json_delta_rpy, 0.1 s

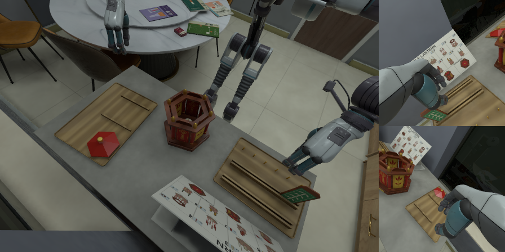R 565 -360 252, 0 0 -100, 91 41 0, 38, tips 22 29 153, 34 87 155, 9 88 155. L 603 409 233, 6 -2 -100, -99 15 -7, 23, tips 22 -36 153, 34 -79 155, 9 -79 155. Base. Camera 970 216 704, -48 -24 -85, -57 81 9

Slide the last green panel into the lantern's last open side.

{"left": {"position": {"x": 3.9, "y": 22.2, "z": -4.6}, "rotation": {"roll": 0.1, "pitch": 0.0, "yaw": 1.6}}}
